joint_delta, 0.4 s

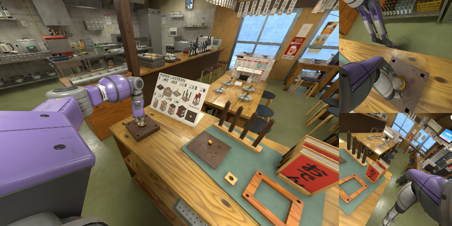R joints 84 88 -37 121 -97 82 -148, 420 -361 355, 0 0 -100, 100 0 0, 96, tips 15 -12 123, 21 106 124, 4 106 125, -13 107 122. L joints 80 71 -65 64 89 -89 -139, 430 562 104, 30 36 -88, 56 68 47, 24, tips 14 -20 124, 17 -73 125, 6 -45 63, -10 -43 56. Torso joints 473. Base. Head 40 37. Camera 132 56 556, 61 51 -60, 65 -76 0

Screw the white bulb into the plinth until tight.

R501500501500501501500500 L499477528442512556999511t501506500i498488500m500501510r500503509 B500500500 E500500
